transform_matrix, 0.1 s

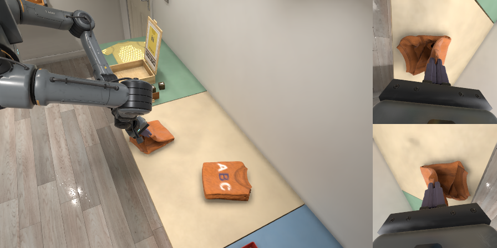R 472 -77 932, 54 12 -83, -83 -5 -55, 3. L 458 39 931, 56 -5 -83, 83 6 56, 5. Base. Camera 181 -882 1861, 38 59 -71, 87 -50 5
right matrix: 0.107 -0.832 0.545 0.472 -0.992 -0.050 0.119 -0.077 -0.072 -0.553 -0.830 0.932; gripper: 0.003
left matrix: -0.019 0.829 0.559 0.458 0.997 0.058 -0.052 0.039 -0.075 0.556 -0.828 0.931; gripper: 0.005
base: 0.000 0.000 0.000

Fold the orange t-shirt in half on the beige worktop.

right matrix: 0.107 -0.831 0.545 0.482 -0.992 -0.049 0.119 -0.076 -0.072 -0.554 -0.830 0.932; gripper: 0.000
left matrix: -0.019 0.829 0.559 0.469 0.997 0.057 -0.051 0.040 -0.074 0.557 -0.827 0.931; gripper: 0.007
base: -0.009 0.000 -0.001
